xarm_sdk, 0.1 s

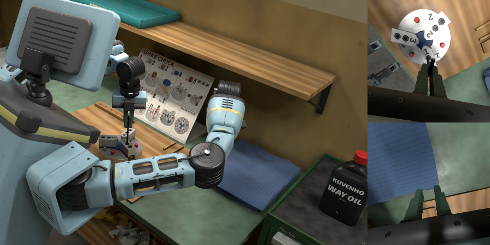R 600 -321 162, 0 -1 -100, -100 -1 0, 22. L 428 -50 191, 2 2 -100, 74 -68 0, 6. Base. Camera -377 -901 893, 69 52 -50, 65 -75 11
right.set_servo_cartesian([600.2, -321.3, 162.5, 179.9, -0.3, -89.7])
right.set_gripper_position(169)
left.set_servo_cartesian([427.5, -50.0, 190.5, 179.9, -1.8, 47.3])
left.set_gripper_position(43)
base.move(0.0, 0.0, 0.0)

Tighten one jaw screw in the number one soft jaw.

right.set_servo_cartesian([600.5, -321.4, 162.1, 179.8, -0.3, -89.7])
left.set_servo_cartesian([427.6, -50.0, 186.5, 179.9, -1.8, 49.7])
left.set_gripper_position(0)
base.move(-0.1, 0.2, 0.0)
